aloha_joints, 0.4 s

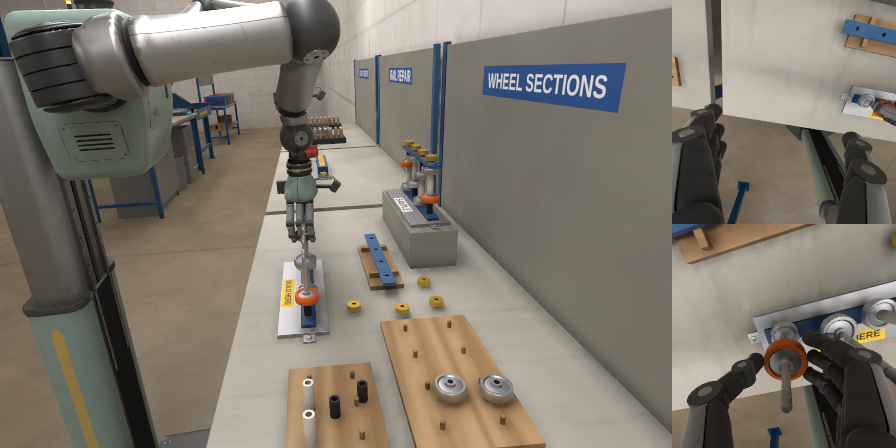R joints 99 -1 -115 103 -64 3 -62, 408 57 112, 1 0 -100, -27 -96 0, 47, tips 0 -31 145, 23 28 146, 0 33 147, -23 28 146. L joints 147 57 -140 126 -74 22 -121, 425 331 301, 0 0 -100, 0 -100 0, 126, tips 0 76 145, 23 -74 147, 0 -74 147, -23 -74 147. Torso joints 849. Base. Camera 332 -915 488, 15 93 -35, 98 -17 -5
[2.562, 0.989, -2.447, 2.192, -1.298, 0.392, -2.110, 1.00, 0.000, 0.076, 0.145, 0.023, -0.074, 0.147, 0.000, -0.074, 0.147, -0.023, -0.074, 0.147, 1.733, -0.021, -2.006, 1.794, -1.109, 0.051, -1.076, 0.37, 0.000, -0.031, 0.145, 0.023, 0.028, 0.146, 0.000, 0.033, 0.147, -0.023, 0.028, 0.146, 0.849, 0.000, 0.000, 0.000]

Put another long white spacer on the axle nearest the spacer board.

[2.563, 0.989, -2.446, 2.194, -1.299, 0.392, -2.109, 1.00, 0.000, 0.076, 0.145, 0.023, -0.074, 0.147, 0.000, -0.074, 0.147, -0.023, -0.074, 0.147, 1.784, -0.002, -1.958, 1.830, -1.144, 0.096, -1.057, 0.47, 0.000, -0.039, 0.145, 0.023, 0.036, 0.146, 0.000, 0.038, 0.147, -0.023, 0.036, 0.146, 0.849, 0.000, 0.000, 0.000]
